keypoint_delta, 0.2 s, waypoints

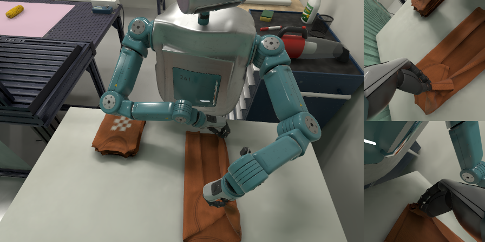R 172 705 519, 33 94 0, 94 -33 -3, 0, tips 13 45 122, 23 52 125, 3 54 125. L 137 656 227, 39 92 -1, 92 -39 -2, 0, tips 14 -40 125, 22 -50 126, 2 -48 125. Base. Camera 751, 1 77 64, 100 -1 0

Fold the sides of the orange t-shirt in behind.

R486505501510498499510496499t505524488i496482491m501490495 L470514501511493501512495501t505466483i496523488m503510494
